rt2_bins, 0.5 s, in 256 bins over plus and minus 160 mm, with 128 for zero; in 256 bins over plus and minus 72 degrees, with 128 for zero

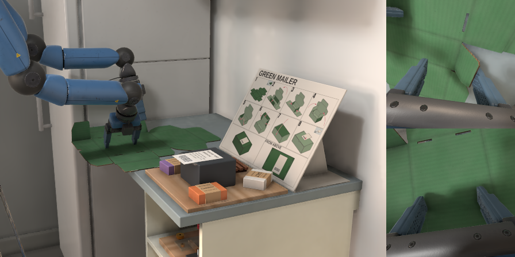R 523 -17 860, 0 54 -84, 100 0 0, 88. L 632 109 905, 15 -21 -97, 0 98 -21, 77. Base. Camera 59 -1571 1350, 41 87 -27, 90 -43 0

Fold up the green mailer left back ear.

0 128 128 128 128 128 128 15 133 90 118 124 128 128 159 128 128 128
